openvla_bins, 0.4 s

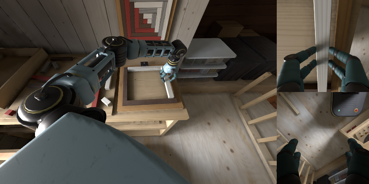R 435 265 232, 0 57 82, -79 -50 35, 112, tips 19 -66 131, 19 66 131, -19 66 131, -19 -66 131. L 194 -90 665, 0 55 84, 100 -5 3, 24, tips 18 19 130, 19 -21 130, -19 -21 131, -19 20 130. Base. Head 38 55. Camera 552, 0 -57 -82

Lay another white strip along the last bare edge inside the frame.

128 128 128 128 128 128 255 128 128 128 128 128 128 128 128 128 128 128 128 128 133 139 124 128 128 21 128 129 129 128 128 128 128 128 128 128 127 128 128 128 128 128 128
